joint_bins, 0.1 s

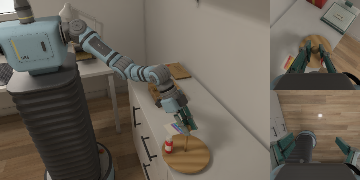R joints 70 0 45 0 -115 0, 552 -212 186, 0 0 -100, 0 -100 0, 120. L joints 50 36 57 14 -79 17, 552 553 151, 43 34 -84, 61 -79 0, 25. Torso joints 368. Camera 1044 259 701, -82 17 -55, 24 97 -6

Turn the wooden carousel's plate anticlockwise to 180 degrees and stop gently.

128 128 128 128 128 128 255 131 125 125 119 127 140 48 128
